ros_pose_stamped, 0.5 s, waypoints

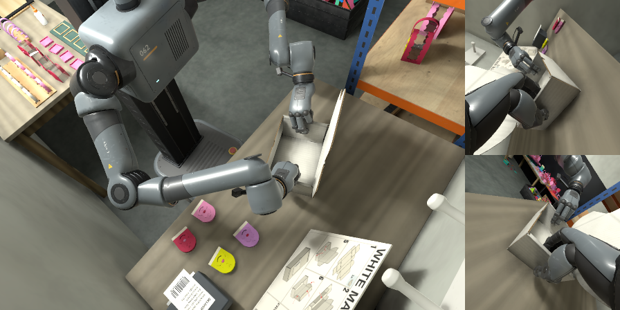R 586 -109 44, 17 12 -98, -22 97 8, 20, tips 17 28 124, 25 65 125, 6 65 124, -13 39 66. L 540 96 48, 41 -10 -91, -19 96 -19, 13, tips 15 -34 121, 25 -64 124, 6 -63 123, -14 -43 56. Base. Camera 741 -410 869, -37 32 -87, 82 55 -15
right_pose: {position: {x: 0.5864, y: -0.1085, z: 0.0438}, orientation: {x: -0.108, y: 0.989, z: 0.049, w: 0.089}}
right_gripper: {position: 0.0201}
right_thumb: {thumb_x: 0.0168, thumb_y: 0.0282, thumb_z: 0.1239}
right_index: {index_x: 0.0251, index_y: 0.0647, index_z: 0.1249}
right_middle: {middle_x: 0.0056, middle_y: 0.0649, middle_z: 0.1241}
right_ring: {ring_x: -0.0130, ring_y: 0.0394, ring_z: 0.0657}
left_pose: {position: {x: 0.5397, y: 0.0959, z: 0.0482}, orientation: {x: -0.113, y: 0.970, z: -0.075, w: 0.201}}
left_gripper: {position: 0.0126}
left_thumb: {thumb_x: 0.0147, thumb_y: -0.0343, thumb_z: 0.1211}
left_index: {index_x: 0.0251, index_y: -0.0640, index_z: 0.1241}
left_middle: {middle_x: 0.0056, middle_y: -0.0627, middle_z: 0.1234}
left_ring: {ring_x: -0.0136, ring_y: -0.0429, ring_z: 0.0564}
base: {forward: 0.0000, left: 0.0000, turn_left: 0.000}

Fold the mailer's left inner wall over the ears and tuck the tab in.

right_pose: {position: {x: 0.5858, y: -0.1116, z: 0.0308}, orientation: {x: -0.108, y: 0.990, z: 0.047, w: 0.082}}
right_gripper: {position: 0.0204}
right_thumb: {thumb_x: 0.0167, thumb_y: 0.0281, thumb_z: 0.1238}
right_index: {index_x: 0.0254, index_y: 0.0637, index_z: 0.1239}
right_middle: {middle_x: 0.0056, middle_y: 0.0642, middle_z: 0.1240}
right_ring: {ring_x: -0.0131, ring_y: 0.0400, ring_z: 0.0697}
left_pose: {position: {x: 0.5383, y: 0.0986, z: 0.0440}, orientation: {x: -0.077, y: 0.947, z: -0.234, w: 0.204}}
left_gripper: {position: 0.0000}
left_thumb: {thumb_x: 0.0197, thumb_y: -0.0576, thumb_z: 0.1120}
left_index: {index_x: 0.0240, index_y: -0.0468, index_z: 0.1175}
left_middle: {middle_x: 0.0056, middle_y: -0.0485, middle_z: 0.1169}
left_ring: {ring_x: -0.0134, ring_y: -0.0421, ring_z: 0.0571}
